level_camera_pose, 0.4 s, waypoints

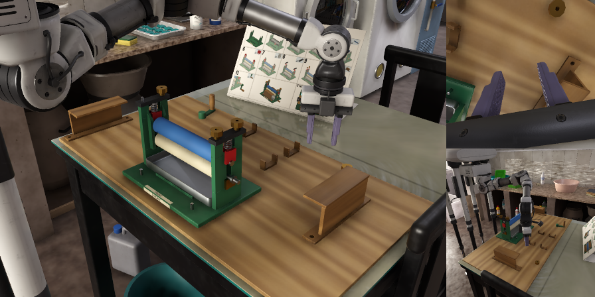R 228 477 892, 0 100 0, 99 0 -17, 44. Base. Camera 609, 0 49 87, 100 0 0
R557619473500600500599500483044 B500500500

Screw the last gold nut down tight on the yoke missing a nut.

R571630481501600500582499557044
